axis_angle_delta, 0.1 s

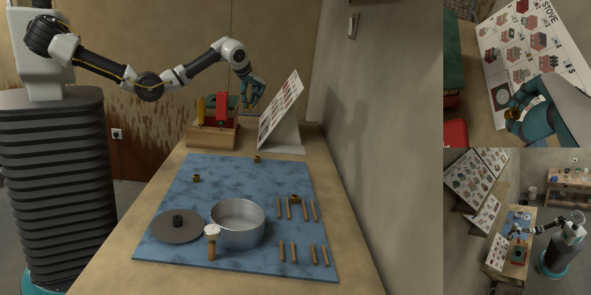R 683 -267 187, -1 0 -100, 94 33 -1, 14, tips 15 30 124, 23 59 125, 7 59 125, -10 42 56, -22 42 51. Base. Camera 150 -1307 505, 35 85 -40, 93 -36 3

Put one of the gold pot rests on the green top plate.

position: 1.8 4.9 0.9; rotation: 0.04 -0.05 1.00 6.5; gripper: 0.0; thumb: 0.0 1.2 -0.3; index: -0.1 -0.4 -0.1; middle: -0.1 -0.6 -0.3; ring: 0.0 0.0 0.0; little: 0.0 0.0 0.0
